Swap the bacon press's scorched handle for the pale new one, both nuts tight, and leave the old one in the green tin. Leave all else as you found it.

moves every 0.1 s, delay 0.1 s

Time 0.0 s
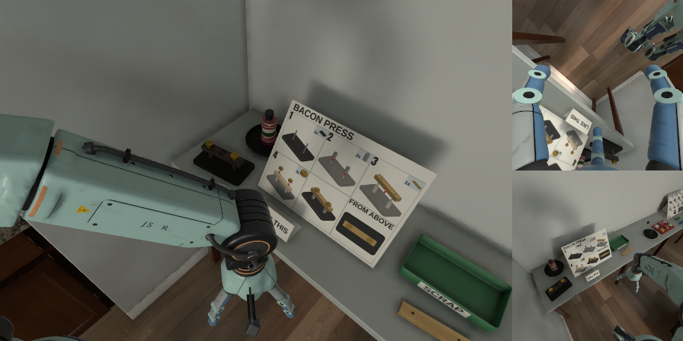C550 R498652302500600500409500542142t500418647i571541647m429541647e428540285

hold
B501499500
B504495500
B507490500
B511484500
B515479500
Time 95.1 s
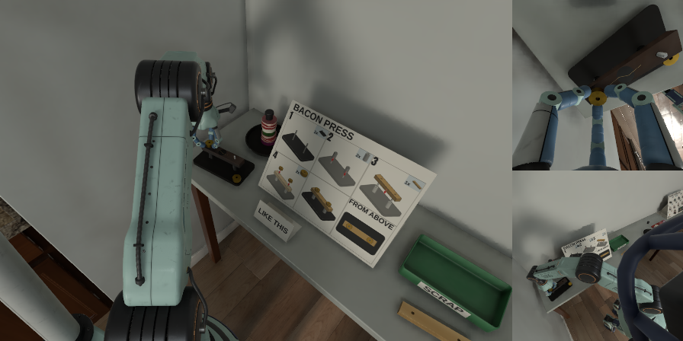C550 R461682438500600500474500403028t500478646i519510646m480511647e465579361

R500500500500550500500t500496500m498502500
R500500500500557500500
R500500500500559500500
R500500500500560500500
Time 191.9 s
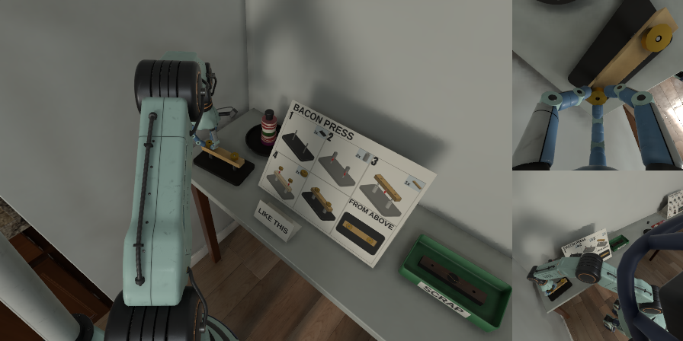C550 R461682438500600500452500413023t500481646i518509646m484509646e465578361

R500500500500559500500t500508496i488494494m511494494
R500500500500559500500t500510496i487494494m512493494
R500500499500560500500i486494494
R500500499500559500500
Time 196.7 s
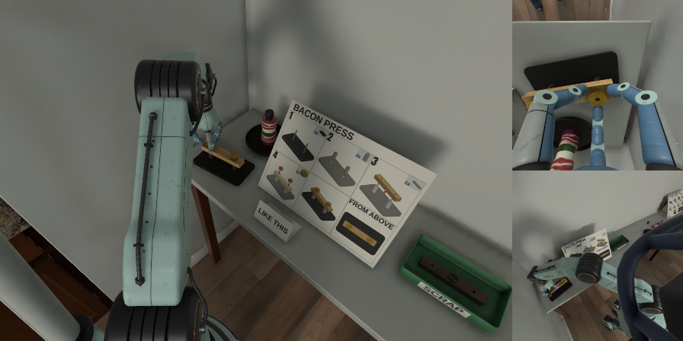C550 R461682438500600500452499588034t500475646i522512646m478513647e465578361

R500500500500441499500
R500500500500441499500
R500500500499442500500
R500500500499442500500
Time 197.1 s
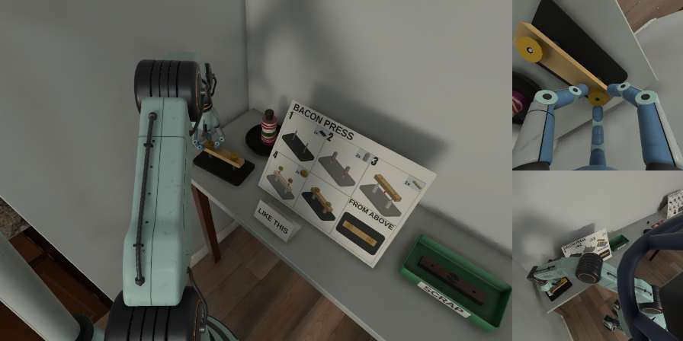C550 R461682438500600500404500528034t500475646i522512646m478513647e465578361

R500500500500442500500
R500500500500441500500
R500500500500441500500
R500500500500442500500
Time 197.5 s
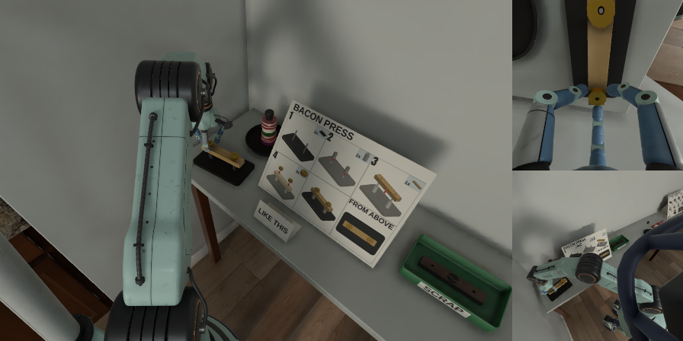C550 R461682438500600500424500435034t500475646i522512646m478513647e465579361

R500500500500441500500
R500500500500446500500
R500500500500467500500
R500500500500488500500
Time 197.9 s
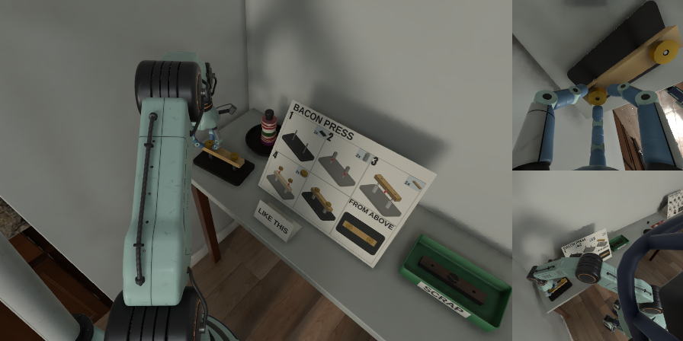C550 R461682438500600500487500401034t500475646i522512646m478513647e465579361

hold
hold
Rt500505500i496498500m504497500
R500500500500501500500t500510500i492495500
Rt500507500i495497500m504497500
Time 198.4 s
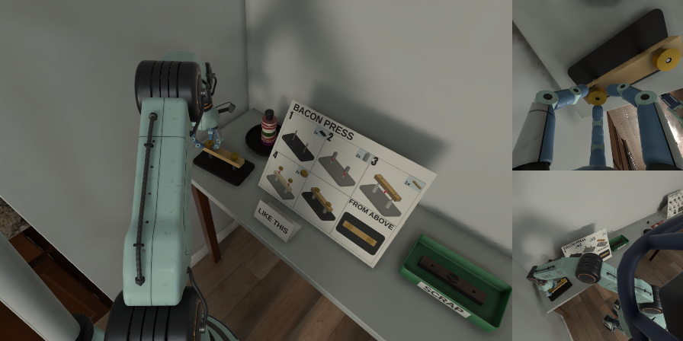C550 R461682438500600500488500401028t500479646i519511646m480511647e465579361

R500500500500502500500t500499500i496498500m505497500
R500501499500508500500i501500500m505497500
R499501499500516500500t500506498i495497498m505497498
R500500500500533500500t500510497i490495495m509495495
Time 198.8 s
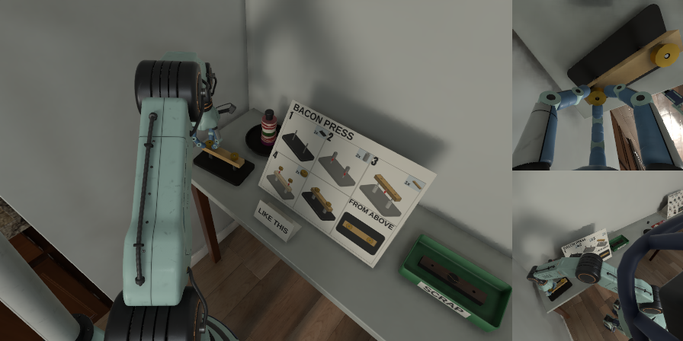C550 R461682438500600500476500403025t500479647i518509647m484510647e465579361

R500500501500550500500t500511497i488494495
R500500500500558500500t500510496i488495494m509493494
R500500500500558500500t500510496i487493494m510492494
R500500500500559500500t500511495i486493493m512491493
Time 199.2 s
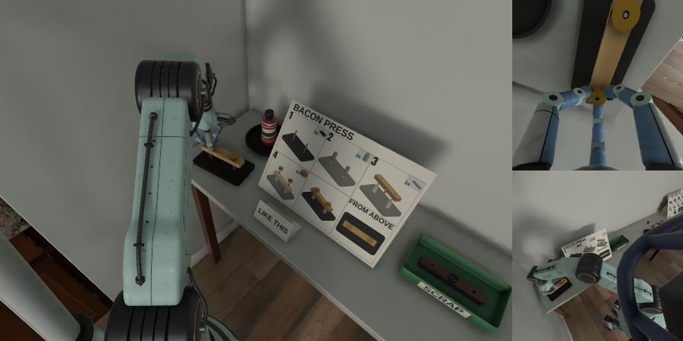C550 R461682438500600500413500451022t500481647i517509646m484510646e465579361

R500500500500559500500t500512495i486492493
R500500500500558500500
R500500500500558500500i486493493
R500500500500559500500
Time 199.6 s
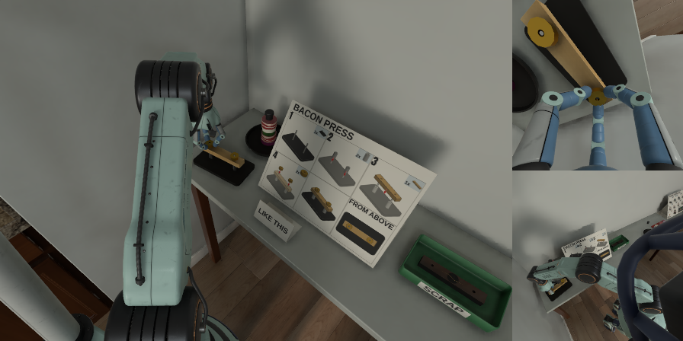C550 R461682438500600500407500537022t500481647i516509646m484510646e465579361

R500500500500559500500
R500500500500558500500
R500500500500559500500
R500500500500559500500
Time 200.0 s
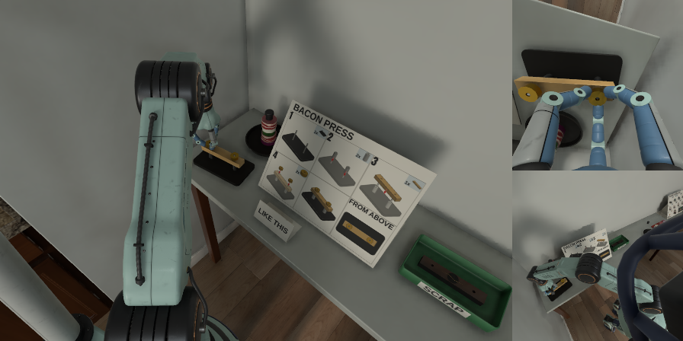C550 R461682438500600500460500591022t500481647i516510646m484511646e465579361

R500500500501559500500
R500500500501559500500
R500500500500558500500
R500500500500559500500
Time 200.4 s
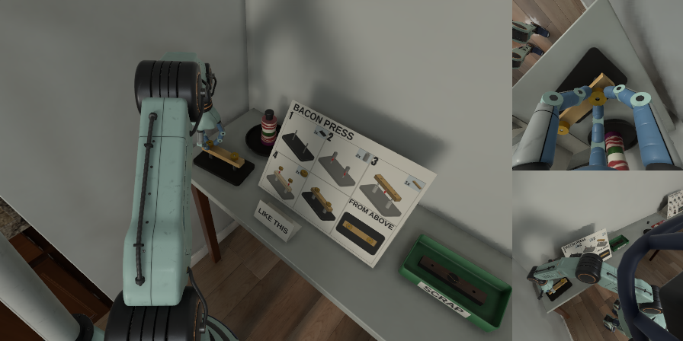C550 R461682438500600500546500589022t500481647i516510646m484511646e465579361

R500500500500559500500
R500500500501558500500
R500500500501558500500
R500500499500559500500
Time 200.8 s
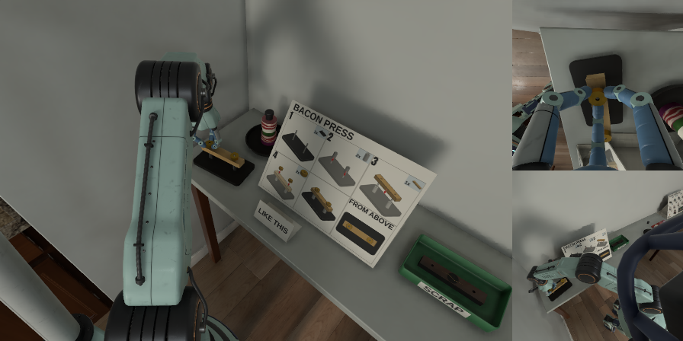C550 R461682438500600500600500508022t500481647i516510646m484511646e465579361

R500500500500559500500
R500500500500559500500
R500500499500559500500
R500500500500558500500
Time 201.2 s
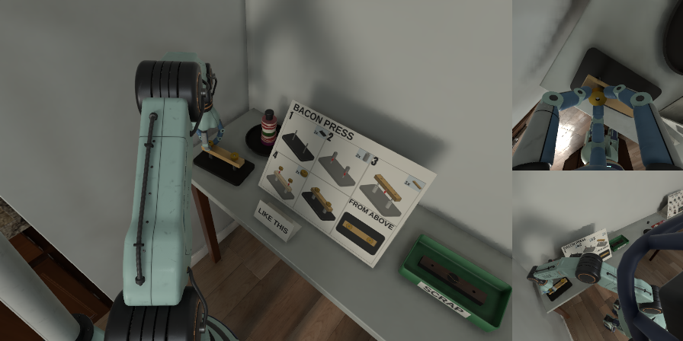C550 R461682438500600500569500428022t500481647i516510646m484511646e465579361

R499500500500554500500
R499500500500534500500
R500500500500512500500
Rt500510495i487494494m509492495
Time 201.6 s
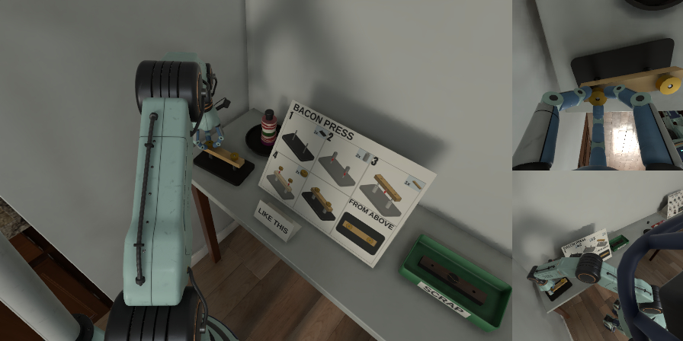C550 R461682438500600500523500403022t500481647i516510646m484511646e465579361

Rt500509496i490496495m507493496
Rt500507497i492497496m506495497
R499500499500499500500t500502499i497498499m502498499
R499500499500497500500t500499500i501500500m500501500
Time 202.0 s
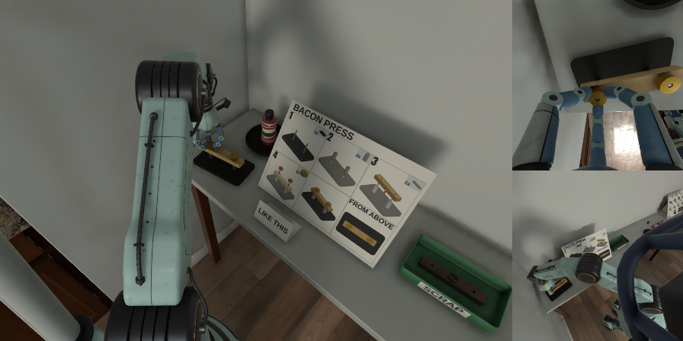C550 R461682438500600500524500403023t500481647i516511646m483511646e465579361

R500500500500491500500t500497500i503501500m498502500
R500500500500482500500t500495500i504502500m496503500
R500500500500465500500t500495500i505502500m495502500
R500500500500450500500m497501500
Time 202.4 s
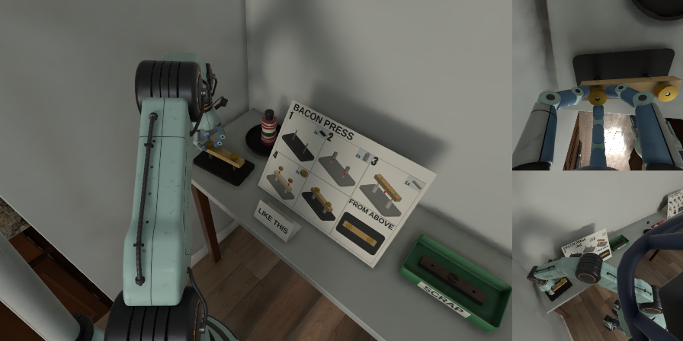C550 R461682438500600500552500415032t500476647i520512647m480513647e465579361

R500500500500443500500i502501500
R500500500500442500500
R500500500500441500500
R500500500500442500500
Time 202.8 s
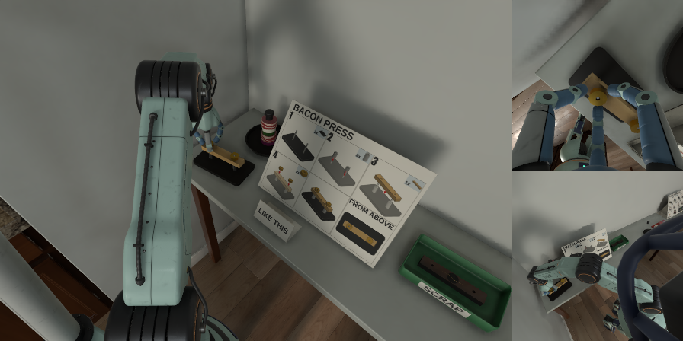C550 R461682438500600500599500486035t500474647i522513647m478513647e465579361

R500500500500442500500
R500500500500442500500
R500500500500442500500
R500500500500441500500
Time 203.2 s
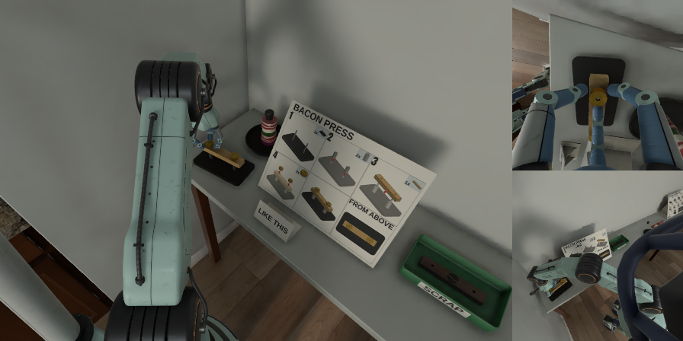C550 R461682438500600500581500559035t500474647i522513647m478513647e465579361

R500500500500441500500
R500499500500442500500
R500499500500441500500
R500500500500442500500
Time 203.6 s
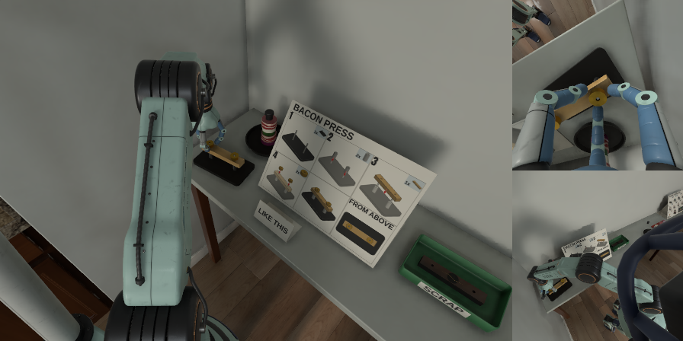C550 R461682438500600500493500600035t500474647i522513647m478513647e465578361

R500500500500442500500
R500500500500442499500
R500500500500441499500
R500500500499441500500
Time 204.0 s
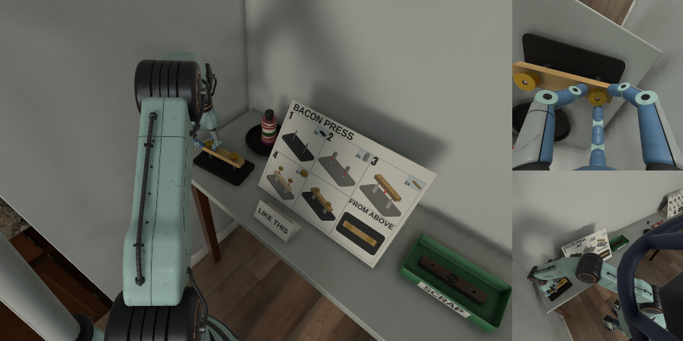C550 R461682438500600500419500559035t500474647i522513647m478513647e465578361

R500500501499441500500
R500500500500442500500
R500501500500441500500
R500500500500442500500
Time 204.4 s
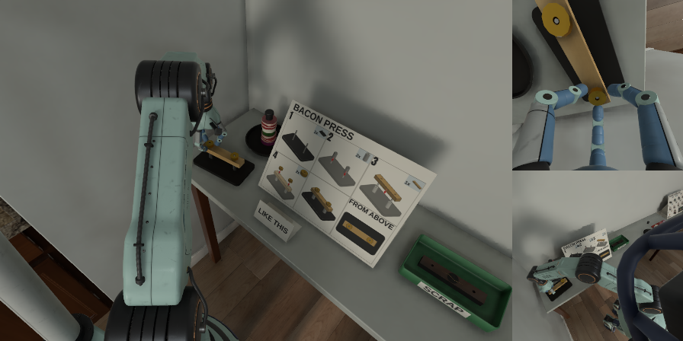C550 R461682438500600500401500484035t500474647i522513647m478513647e465579361

R500500500500442500500
R500500500500442500500
R500500500500441500500
R500500500500445500500
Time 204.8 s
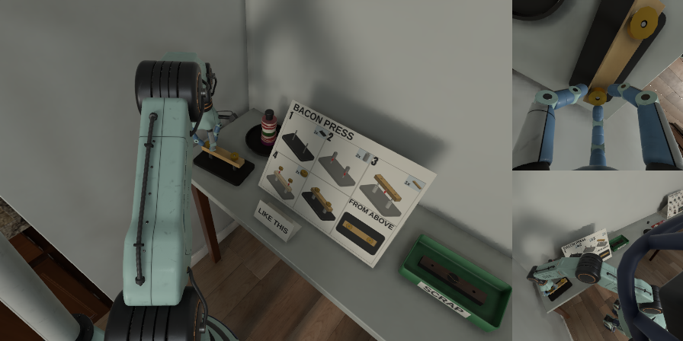C550 R461682438500600500460500409035t500474647i522513647m478513647e465579361

R500500499500466500500
R500500499500488500500
R500500500
hold
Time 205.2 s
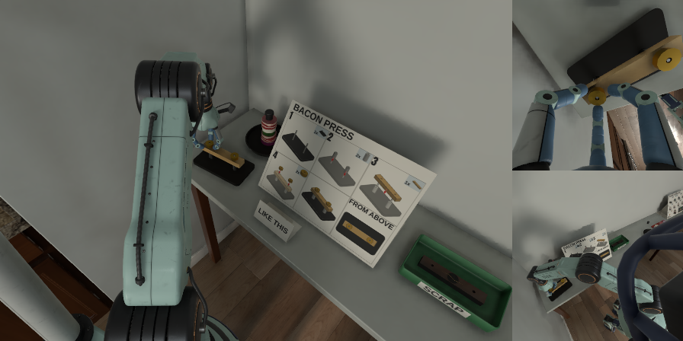C550 R461682438500600500489500401035t500474647i522513647m478513647e465579361

Rt500505500i495497500m504497500
Ri491495500
R500500500500501500500t500505500i496497500m504497500
Rt500505500i495497500m504497500
R500500500500502500500t500501500i500500499m504497500
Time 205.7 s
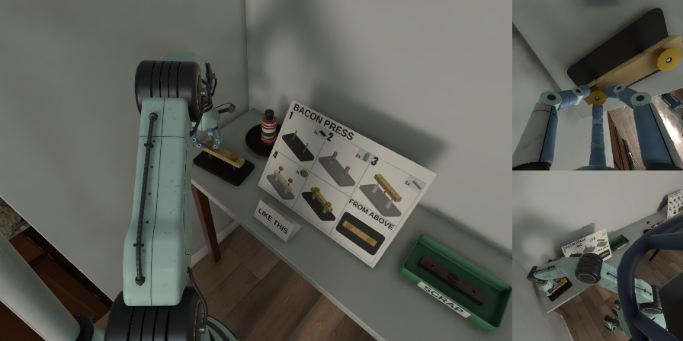C550 R461682438500600500488500401025t500479647i517510647m482510647e465579361

R500500500500508500500t500502499i497498498m502499499
R500500500500516500500t500506497i491495496m507496496
R500500500500534500500t500509496i488493495m509494495
R500500500500550500500
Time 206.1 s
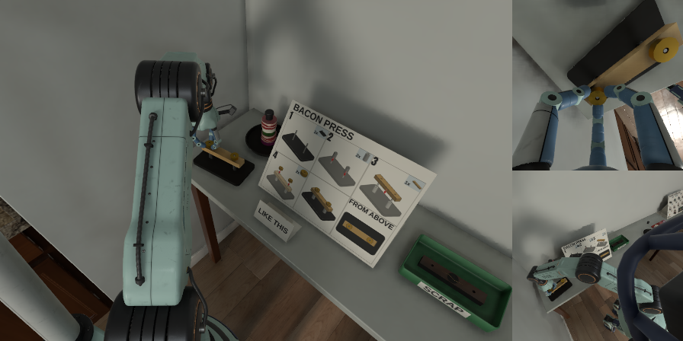C550 R461682438500600500469500405023t500480647i517510647m484510646e465579361

R500500500500557500500t500509496
R500500500500559500500t500510496i488493494m510493495
R500500500500558500500t500511495i486493493m511492494
R500500500500559500500i486492492m512492493
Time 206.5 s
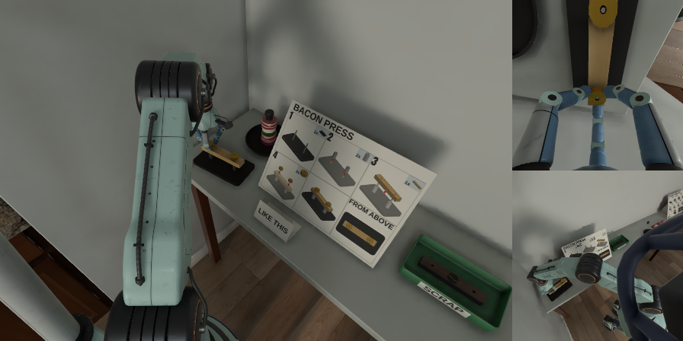C550 R461682438500600500404500472022t500480646i516509647m484510646e465579361

R500500500500559500500t500511495i486492493
R500500500500559500500
R500500500500558500500
R500500500500559500500
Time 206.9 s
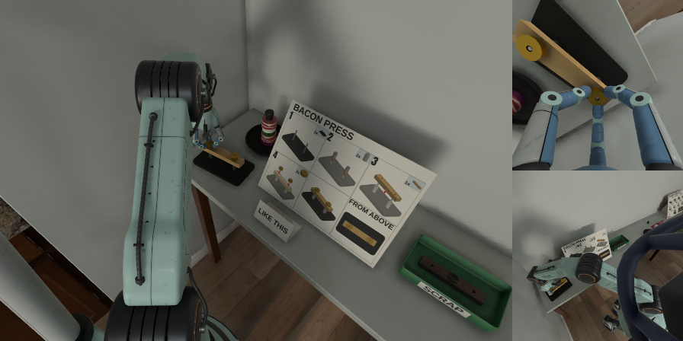C550 R461682438500600500412500547022t500480646i516509646m484510646e465579361

R500500500500560500500
R500500499500559500500
R500500499500558500500
R500500500500559500500
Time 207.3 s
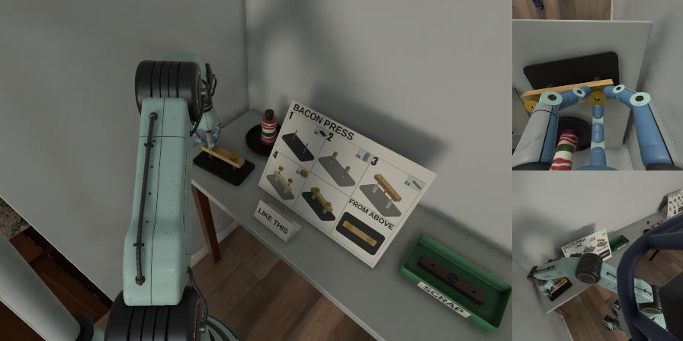C550 R461683438500600500481500598022t500480646i516510646m484510646e465579361

R500500500500560500500
R500500499500559500500
R500500499500559500500
R500500500500559500500m511490494
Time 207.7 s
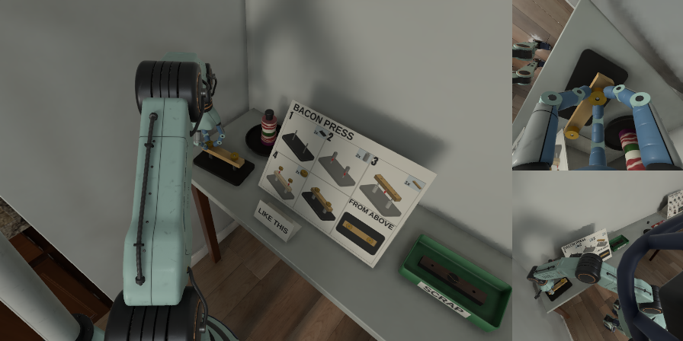C550 R461683438500600500573500568022t500480646i516510647m484510646e465579361

R500500500500558500500
R499500499500558500500
R499500499500559500500
R499500500500559500500
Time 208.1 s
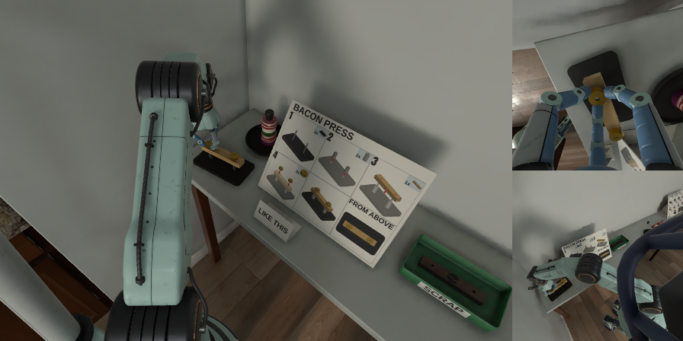C550 R461683438500600500599500487022t500480646i516510647m484509646e465579361

R499500500500559500500
R499500500500559500500
R499500500500559500500i487490492m512492493
R499500500500554500500
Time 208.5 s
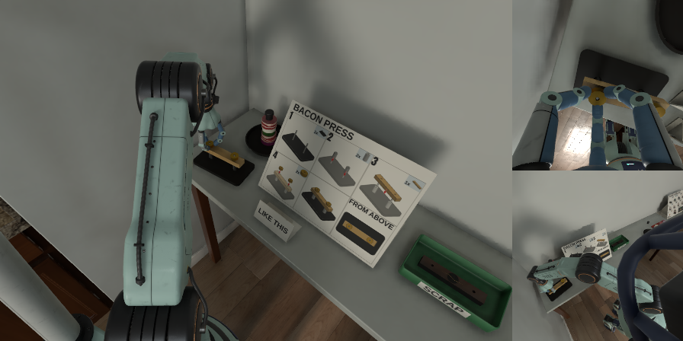C550 R461683438500600500560500420022t500480646i516510647m484509646e465579361

R499500500500533500500
R500499500500511500500
Rt500509496i488493494m509492495
Rt500508497i490494495m507494496
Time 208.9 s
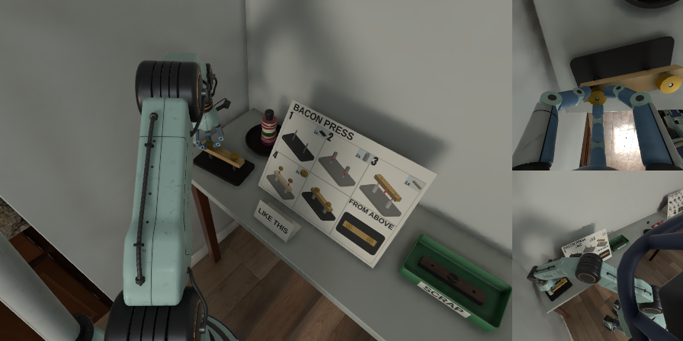C550 R461683438500600500523500403022t500480646i516509646m484510646e465579361

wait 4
R499499501
hold
Ri490493495m508493496
R500499500t500509496i488492494m509492495
Rt500505498i494496497m505496497
R500499500500499500500t500501500i500501500m501500500
R500499500500494500500t500498500i502501500m498501500
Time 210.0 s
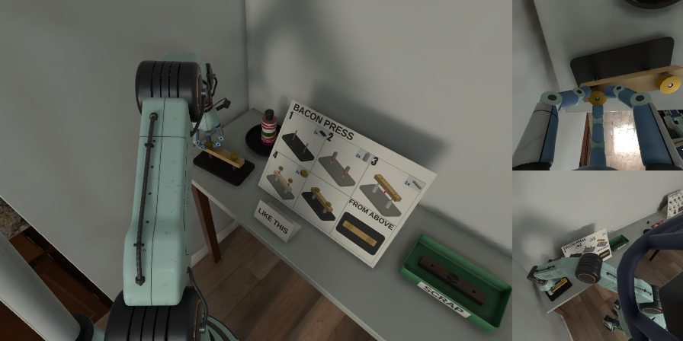C550 R461683438500600500524500403023t500480647i517510647m484510646e465579361

R500499500500487500500t500496500i504502500m496502500
R500500500500475500500t500496500
R500500500500458500500t500497500
R500500500500448500500i502501500m498501500
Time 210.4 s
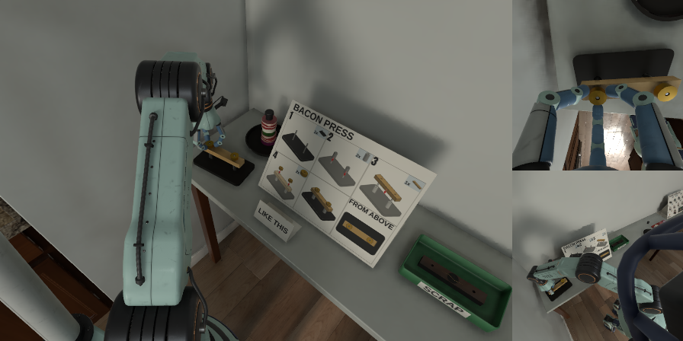C550 R461682438500600500544500410030t500476647i520512647m481512646e465579361

R500500500500444500500
R500501500500444500500
R500501500500443500500m499500500
R500500500500443500500i501500500
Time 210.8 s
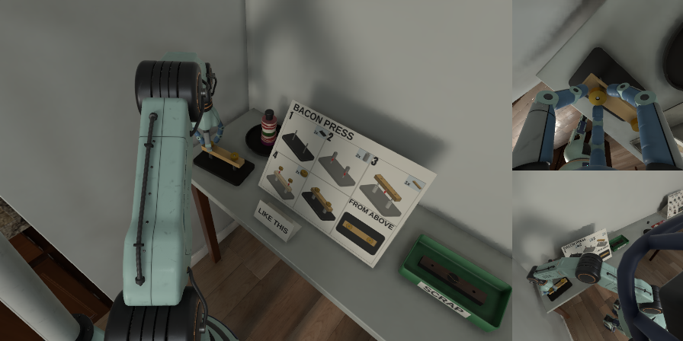C550 R461682438500600500598500481033t500475647i521513647m479513646e465579361

R500500500500444500500t500499500
R500500500500445500500
R500500500500444500500
R500500500500444500500
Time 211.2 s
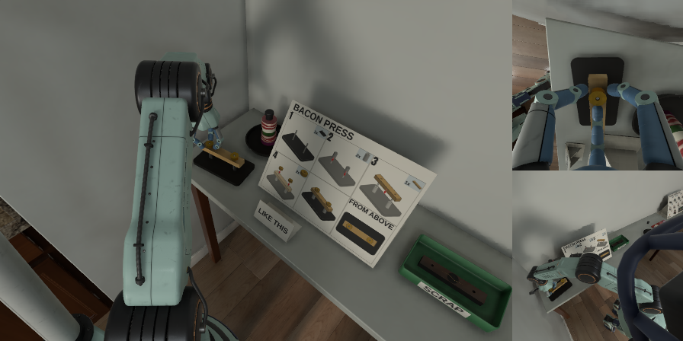C550 R461682438500600500579500561035t500474647i522512647m478512646e465579361

R500500500500443500500
R500500500500444500500
R500500500499445500500
R500500500499444500500
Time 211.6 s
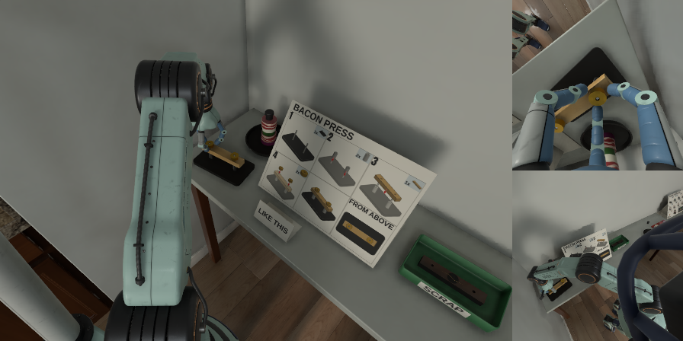C550 R461682438500600500506500600035t500474647i522512647m478512646e465579361

R500500500500443500500
R500500500500444500500
R500500500500444500500
R500500500500444500500
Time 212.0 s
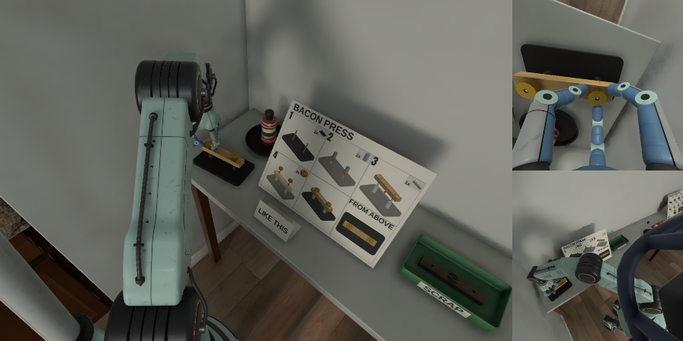C550 R461682438500600500436500577035t500474647i522512647m478512646e465579361

R500500500500444500500
R500500500500444500500
R500500500500443500500
R500500500500457500500
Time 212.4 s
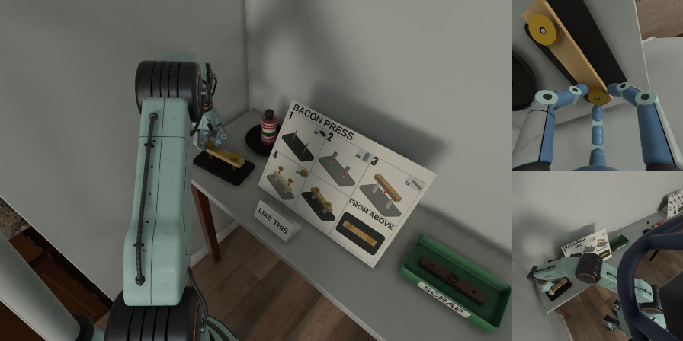C550 R461682438500600500400500502035t500474647i522512647m478512646e465579361

R500500500500480500500
hold
hold
Rt500506500i494497500m505498500
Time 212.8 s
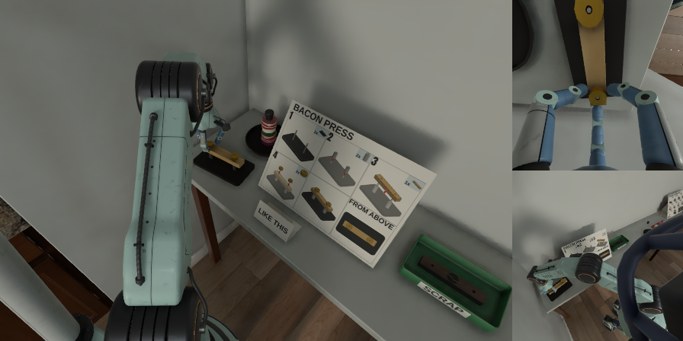C550 R461682438500600500407500463035t500474647i522512647m478512646e465579361

R500500500500501500500t500505499i496498499m503498499
Rt500514494i483490491m516491492
R500500500500502500500t500505500i495498500m503498500
R500500500500506500500t500502500i497499499m502499500
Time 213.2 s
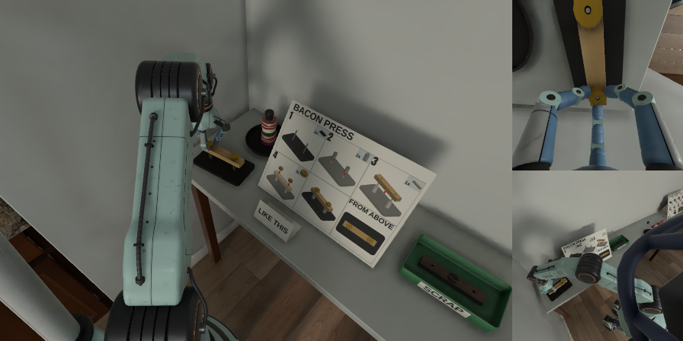C550 R461683438500600500407499464023t500481645i517509645m483510645e465579361

R500499500500513500500t500514494i482490490m517490491
R500500500500529500500t500525485i468482476m531482477
R499500500500546500500t500530480i464480469m535479470
R500499500500553500500i464481470
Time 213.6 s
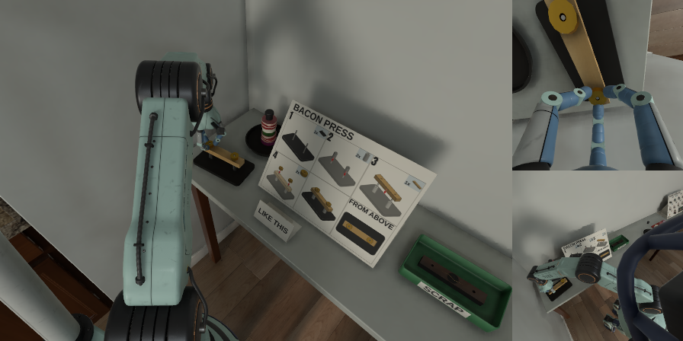C550 R461682438500600500400500497021t500482645i516508645m485511645e465579361

R500499500500556500500i465482471m532478471
R500499500500556500500t500528482
R499499500500555500500m532477471
R500499500500555500500
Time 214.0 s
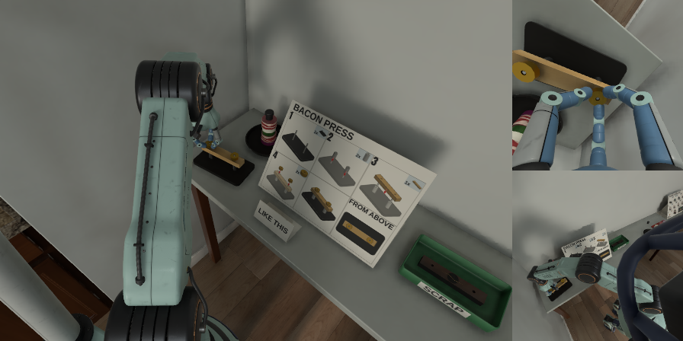C550 R461683438500600500430500572020t500482645i516508645m485511645e465579361

R500499500500556500500
R500499500500556500500
R500499500500556500500
R500499500500555500500
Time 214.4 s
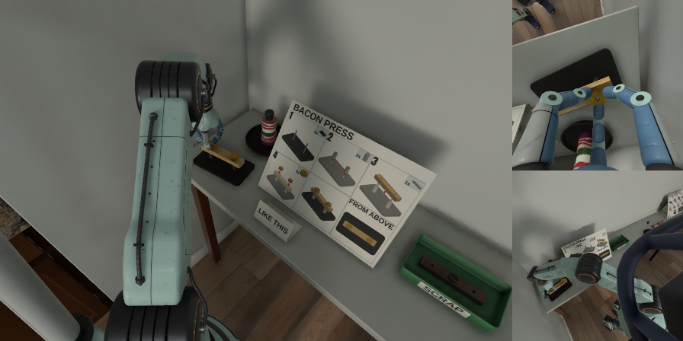C550 R461683438500600500507500600020t500482645i516508645m485511645e465579361

R500499500500553500500
R500499500500547500500i465482471m532476471
R500499500500540500500
R500499500500532500500
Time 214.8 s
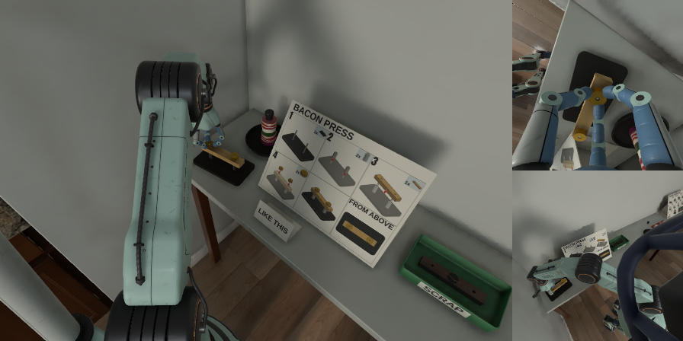C550 R461683438500600500578500563020t500482645i516508645m485511645e465579361

R500499500500527500500
R500499500500522500500
R500499500501517500500i464484471m531475471
R500499500501512500500
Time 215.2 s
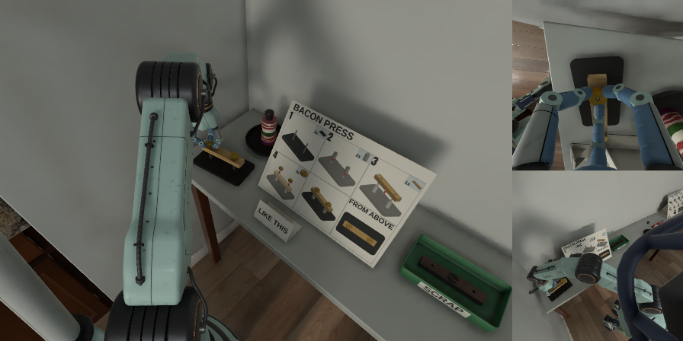C550 R461683438500600500594500533020t500482645i517507645m485511645e465579361

R500499500500508500500
R500499500500506500500
R500499500500505500500i462486471
R500499500500505500500
